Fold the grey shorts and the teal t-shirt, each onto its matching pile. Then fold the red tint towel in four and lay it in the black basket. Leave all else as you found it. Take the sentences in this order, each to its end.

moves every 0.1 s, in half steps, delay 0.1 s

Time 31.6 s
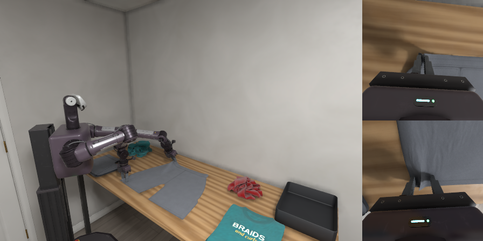C514 R394692564500600500577500436039e422582509 L485683627532587538577499436008e390607597

R500502496500500500496
R500504496
R500504496500500500497
hold
R500502496500500500496
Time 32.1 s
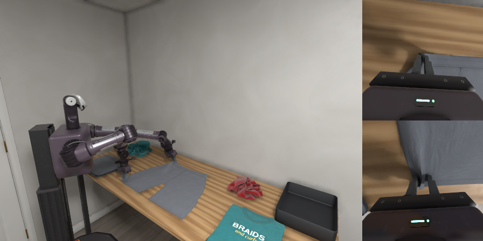C514 R394693563500600500577500436026e422582508 L485682627532587538577499436008e390607597

hold
R500504496499500502494
hold
R500504496500500500494
R501504494
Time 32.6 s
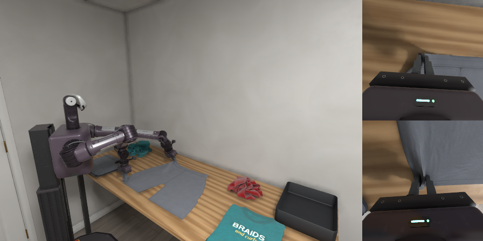C514 R395692563500600500577500436017e423582508 L485682627532587538577499436008e390607597

R501502494500500500496
hold
R500504496500500500495
R501504494
hold
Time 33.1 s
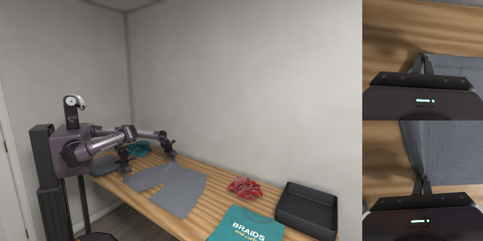C514 R395692563500600501577500437004e423582507 L485683627532587538577499436008e390607597

hold
hold
R498502495
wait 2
R502494492 L495496497
R505482489 L497492496
R509468487500502500500 L496488494503502499500
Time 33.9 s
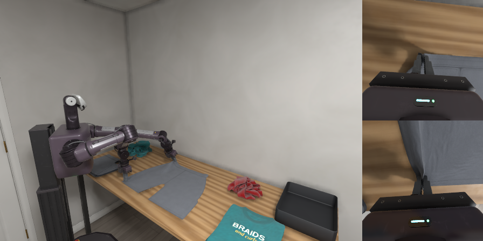C514 R396692562500600501577500437004e423581506 L485682627532587538577499437008e390607596

R512460481498504499500 L497486492
R512456481 L497486496504502497500
R513454484 L497486492
R513456482499502502500 L497484496501502498500
R513456482 L498486495501504498500
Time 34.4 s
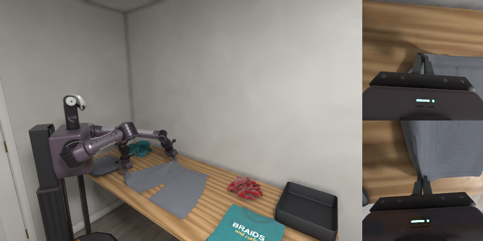C514 R399681558500600500576500435004e424575499 L487680626533586539576500435008e390606596

R514458480500502500500 L498488495504504497500
R514460480498502499500 L500488496
R517462479498502499500 L500488496501502498500
R521464477500502500500 L499488493501502498500
R521464475500502500500e496478462 L501488494504502497500
